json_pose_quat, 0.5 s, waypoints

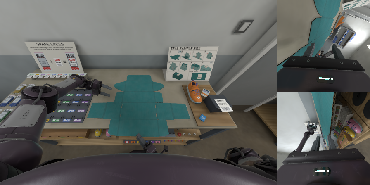R 262 1 876, 77 61 -17, -22 1 -98, 26. L 574 228 929, -15 -93 -33, 24 -36 90, 60. Base. Head 0 52. Camera 130 1 1495, 61 0 -79, 0 -100 0
{"right": {"position": [0.262, 0.001, 0.876], "rotation": [0.598, -0.663, 0.381, -0.240], "gripper": 0.026}, "left": {"position": [0.574, 0.228, 0.929], "rotation": [0.563, 0.813, 0.056, -0.134], "gripper": 0.060}, "base": [0.000, 0.000, 0.000], "head": [-0.001, 0.908]}

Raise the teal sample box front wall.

{"right": {"position": [0.262, 0.015, 0.852], "rotation": [0.634, -0.635, 0.313, -0.312]}, "left": {"position": [0.575, 0.228, 0.927], "rotation": [0.561, 0.815, 0.057, -0.134]}}
